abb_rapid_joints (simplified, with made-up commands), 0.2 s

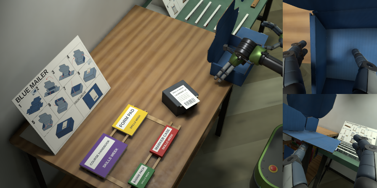R joints 38 4 40 78 -91 -72, 469 -231 15, 89 43 17, 33 -85 40, 119, tips 0 -68 146, 12 68 147, -12 68 146. L joints -8 -1 92 30 -73 82, 530 127 30, 37 14 -92, -5 -98 -17, 119, tips 0 69 145, 12 -67 146, -12 -67 147. Torso joints 689. Base. Camera 160 1466 1444, 34 -55 -76, -85 -53 0
T_ROB_R: MoveAbsJ [37.8,3.9,39.5,77.9,-91.3,-71.9], v10, fine, tool0;
T_ROB_R: g_MoveTo 118.6;
T_ROB_R: Set_thumb [0.0,-68.1,145.7];
T_ROB_R: Set_index [11.5,67.7,146.8];
T_ROB_R: Set_middle [-11.5,67.5,146.5];
T_ROB_L: MoveAbsJ [-8.4,-0.6,92.2,30.5,-72.7,81.9], v10, fine, tool0;
T_ROB_L: g_MoveTo 118.8;
T_ROB_L: Set_thumb [0.0,68.6,145.4];
T_ROB_L: Set_index [11.5,-67.3,146.3];
T_ROB_L: Set_middle [-11.5,-67.2,146.6];
Set_torso [688.7];
Set_base [0.0,0.0,0.0];

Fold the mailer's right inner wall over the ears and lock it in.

T_ROB_R: MoveAbsJ [37.5,-1.6,53.8,75.8,-92.3,-58.6], v300, fine, tool0;
T_ROB_R: g_MoveTo 98.9;
T_ROB_R: Set_thumb [0.0,-57.1,145.7];
T_ROB_R: Set_index [11.5,56.7,146.8];
T_ROB_R: Set_middle [-11.5,55.6,146.5];
T_ROB_L: MoveAbsJ [-9.9,-0.3,90.7,27.5,-71.5,83.1], v60, fine, tool0;
T_ROB_L: g_MoveTo 121.1;
T_ROB_L: Set_thumb [0.0,70.8,145.1];
T_ROB_L: Set_index [11.5,-67.7,146.2];
T_ROB_L: Set_middle [-11.5,-66.9,146.2];
